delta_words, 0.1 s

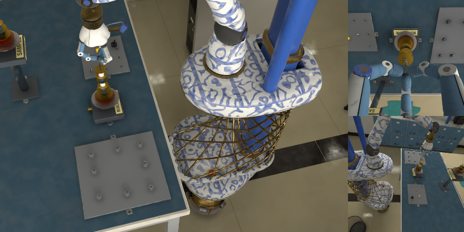R -213 961 898, -1 100 0, -26 -1 -97, 10, tips 0 -15 132, 11 6 132, -10 6 132. Base. Camera 2028, 3 82 58, 100 -3 0

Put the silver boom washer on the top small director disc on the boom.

R left 1 down 13 near 1 close 4t500502499i500498499m501497499 B500500500
